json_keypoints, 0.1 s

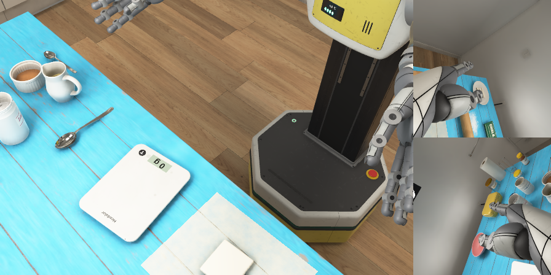R 639 -166 383, 83 56 -8, 50 -79 -34, 64, tips 24 78 123, 36 153 107, 6 164 112, -23 152 110. L 647 287 421, 88 -46 -14, -38 -84 38, 59, tips 26 -88 116, 37 -158 101, 6 -169 106, -24 -157 105. Camera 1021 406 862, -43 -45 -79, -72 70 -1
{"right": {"points": [540.1, -232.8, 393.0, 617.9, -132.4, 397.5, 660.4, -199.3, 369.0], "thumb": [24.1, 78.1, 122.9], "index": [36.4, 153.2, 106.7], "middle": [6.0, 163.9, 111.8], "ring": [-22.6, 152.4, 109.9]}, "left": {"points": [541.3, 341.3, 437.1, 631.9, 253.2, 435.7, 661.7, 319.9, 405.4], "thumb": [26.4, -88.2, 115.7], "index": [37.3, -157.7, 100.7], "middle": [5.7, -169.3, 105.8], "ring": [-24.3, -156.6, 105.0]}}

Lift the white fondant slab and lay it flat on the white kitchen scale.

{"right": {"points": [540.0, -232.8, 392.9, 618.6, -133.4, 397.1, 659.7, -198.2, 369.5], "thumb": [26.1, 88.1, 115.9], "index": [37.4, 158.2, 100.6], "middle": [6.5, 169.5, 105.7], "ring": [-24.4, 159.5, 101.1]}, "left": {"points": [541.3, 341.2, 437.0, 631.8, 253.0, 435.8, 661.8, 320.1, 405.3], "thumb": [26.9, -88.6, 115.7], "index": [37.4, -158.0, 100.9], "middle": [5.6, -169.5, 105.6], "ring": [-24.9, -159.7, 101.3]}}
